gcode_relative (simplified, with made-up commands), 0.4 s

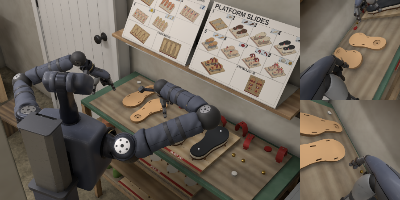R 508 -228 888, 2 -11 -99, 99 16 0, 94, tips 15 -8 124, 24 101 125, 7 101 126, -10 40 66, -22 39 60. L 492 111 921, 0 0 -100, -64 77 0, 63, tips 15 6 124, 15 -100 125, 6 -43 74, -10 -41 66, -22 -39 60. Base. Camera -837 -717 1991, 74 32 -59, 39 -92 -1

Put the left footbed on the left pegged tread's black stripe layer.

T1 G91 G1 X25.3 Y58.8 Z-3.4 A-1.4 B0.3 C27.1 S94.1
T2 G91 G1 X0.0 Y0.0 Z0.0 A0.0 B0.0 C0.0 S63.3
